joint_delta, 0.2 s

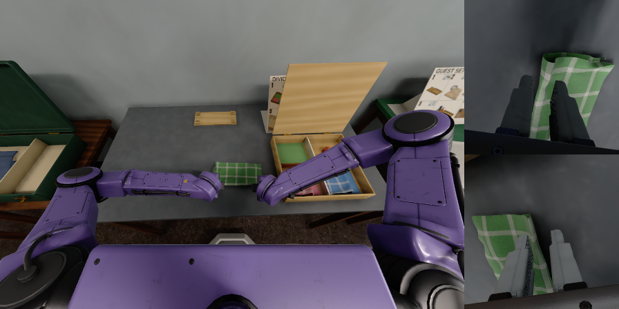R joints 102 32 43 134 -117 -75 52, 366 -125 54, 39 -2 -92, -92 5 -39, 22. L joints 60 40 83 128 -116 -101 32, 377 74 55, 39 -2 -92, 92 -4 39, 22. Torso joints 804. Base. Head 0 57. Camera 120 0 706, 54 0 -84, 0 -100 0

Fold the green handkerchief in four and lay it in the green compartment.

R501500500501503500499500 L502500501500504498501500 B500500500 E500500
